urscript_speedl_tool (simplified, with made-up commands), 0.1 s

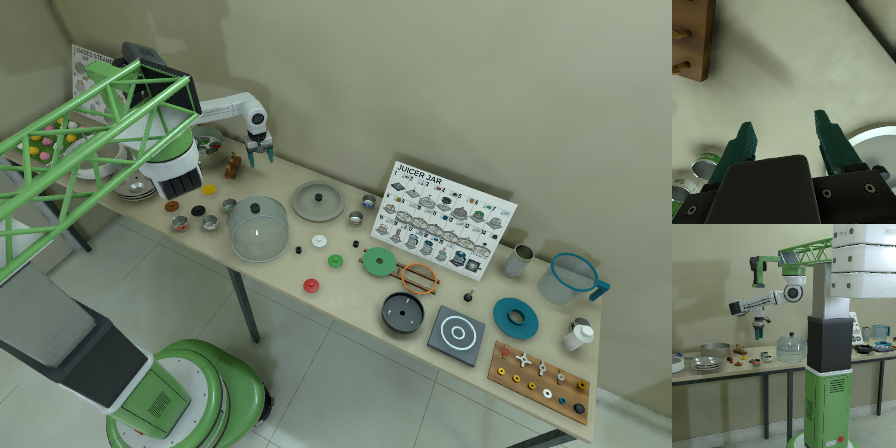R -252 1045 1126, 0 100 0, 91 0 41, 66. Base. Camera 1977, 3 79 62, 100 -4 0

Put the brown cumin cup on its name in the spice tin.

speedl(in_tool([-0.192, 0.155, 0.007, 0.01, 0.02, 0.15]), a=5)
rq_move(76)
set_base([0.000, 0.000, 0.00])
